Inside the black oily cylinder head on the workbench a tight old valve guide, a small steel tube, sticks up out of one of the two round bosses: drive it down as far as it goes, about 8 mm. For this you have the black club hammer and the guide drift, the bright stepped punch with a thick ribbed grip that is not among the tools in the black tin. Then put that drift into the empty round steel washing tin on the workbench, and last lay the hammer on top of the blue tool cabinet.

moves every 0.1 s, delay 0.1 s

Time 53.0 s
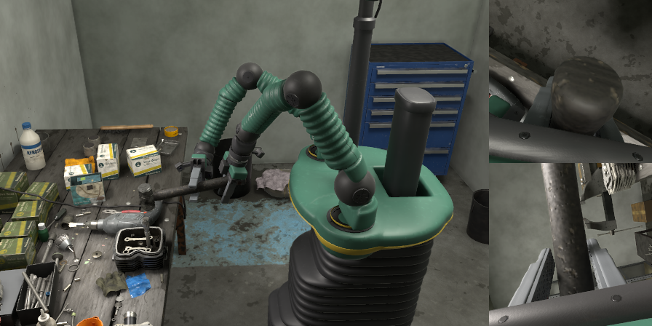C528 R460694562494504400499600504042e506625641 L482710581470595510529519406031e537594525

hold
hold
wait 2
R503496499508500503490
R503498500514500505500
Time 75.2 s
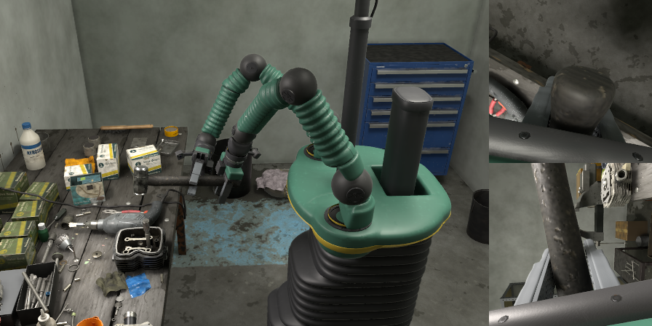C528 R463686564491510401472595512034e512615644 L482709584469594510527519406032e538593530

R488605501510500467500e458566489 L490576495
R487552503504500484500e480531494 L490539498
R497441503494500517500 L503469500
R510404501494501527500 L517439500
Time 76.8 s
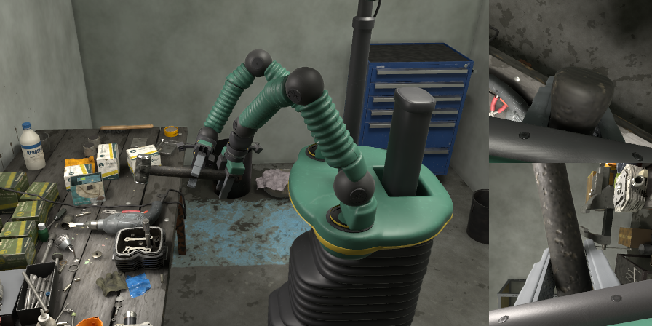C528 R460683564490507401469595510034e514614644 L481708584471595510528518406032e539593529

R503495501500499502510 L509502499503498502500
R500503500501500498504 L506504500507498503500
R498511500503500494500 L500504502510498504500
R499507499503499493500 L498505501511500503500
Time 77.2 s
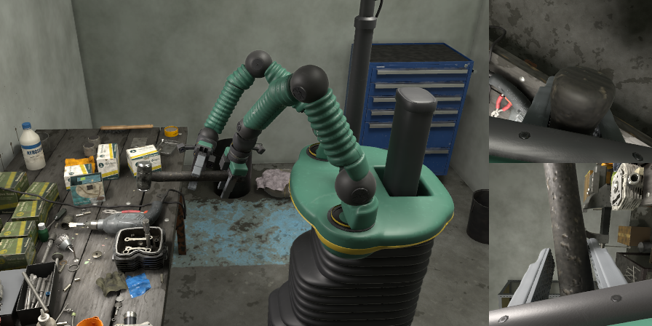C528 R460686564491509401474596511041e512616644 L482708585467593517528527408032e541592528

R501509500504499492500 L499504502511500504500
R503508500503500493500 L500504502510500504500
R504508500503501493500 L500504503510500503500
R503508500503500492507 L499504503510500503500
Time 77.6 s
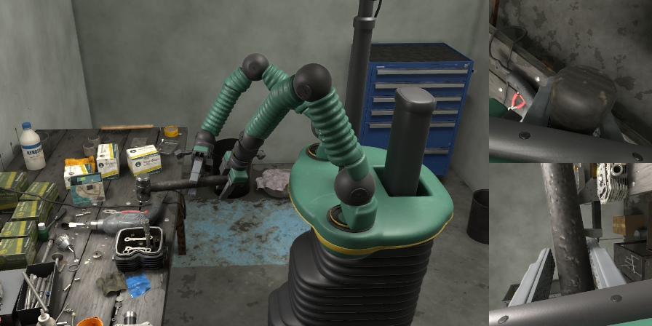C528 R460692564492515401486598516042e510618643 L481709587462587531526542413032e544591529

R503506500502500494500 L499503501508500503500
R503500500501500497500
L500499499
hold
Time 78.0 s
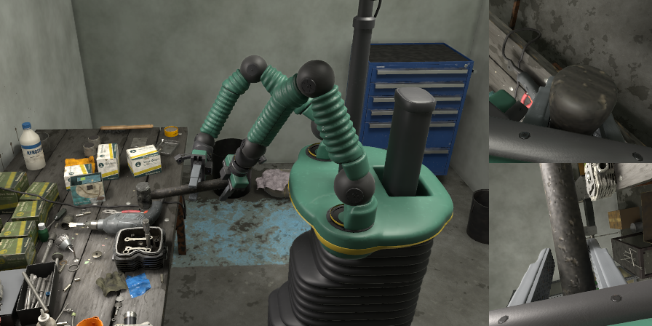C528 R460695565494518402494598518042e510619642 L480710588461584537526549417032e546590533

hold
hold
hold
R503495499500500501490
R503496499
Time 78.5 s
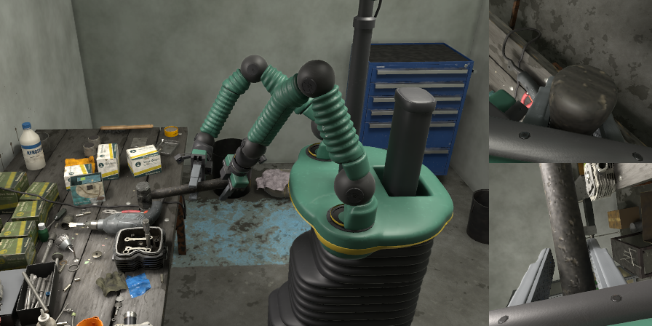C528 R460695565494518402494598518041e510619642 L480710588461584537526549417032e546590533

R503495499499500502460
hold
hold
hold
hold
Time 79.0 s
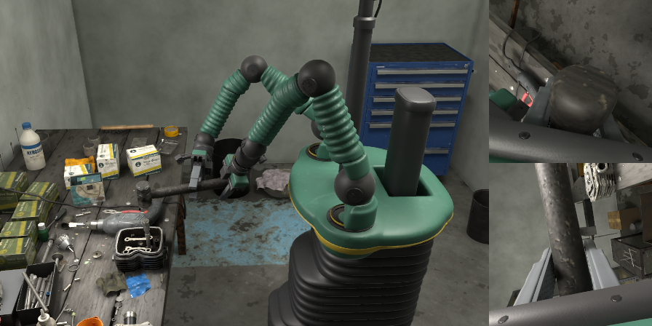C528 R460695565493518402494598518035e509619642 L480710588460584537526549417032e546590533

hold
hold
hold
Le493503496
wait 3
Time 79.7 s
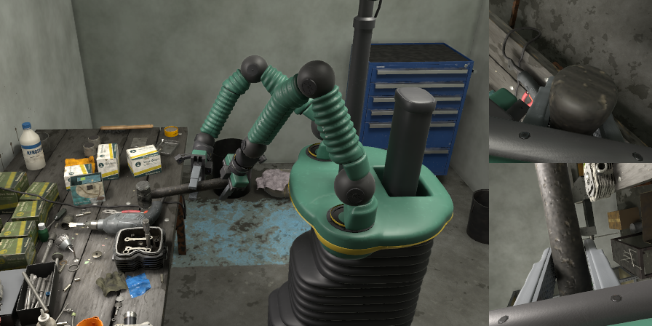C528 R460695565493518402494598518035e510619642 L480709587460584537526549417032e546590532

Le493503497
Le492503497
Le492503496
Le492503496
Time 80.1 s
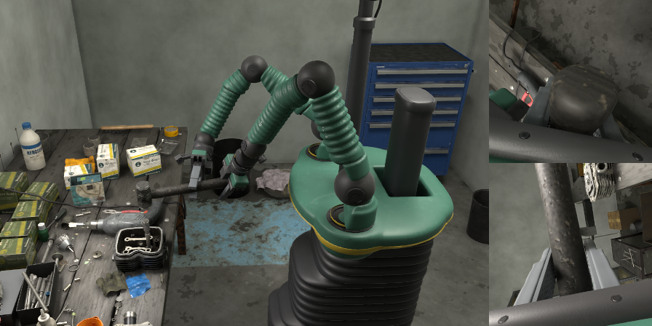C528 R460695565493518402494598518035e510619642 L480709587460584537526549417032e546590532

R504492498499499503500 Le492503495
R504481497496499509500 L502498497498503501500
R505469495492499516500 L503495495496505501500e500499494
R505462494490499520500 L504493494496506501500e502498495
